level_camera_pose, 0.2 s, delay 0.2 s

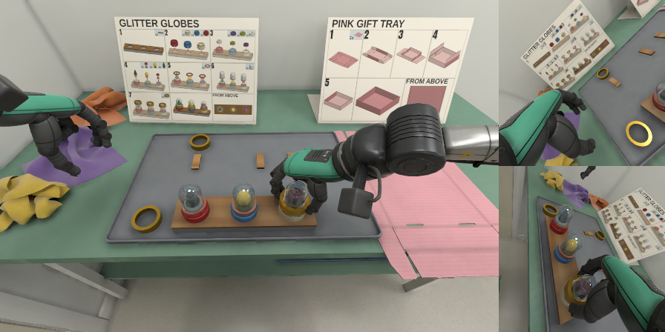R 89 346 229, -1 100 -2, -78 0 63, 50, tips 15 14 124, 24 79 126, 6 80 125, -10 42 56, -22 41 51. L -281 253 262, 0 100 0, -16 0 -99, 55, tips 15 -11 124, 24 -82 126, 6 -81 125, -10 -40 66, -21 -39 60. Base. Head 0 35. Camera 417, 0 74 68, 100 0 0
R522586307499600498422500563050t500500500i500500500m500500500r500500500l500500500 L430563316500600500484500401055t500500500i500500500m500500500r500500500l500500500 B500500500 E500500

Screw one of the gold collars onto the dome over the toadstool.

R522587307499600499437500578035t501518497i499491499m500490498l501499500 Lt500501500 E499500
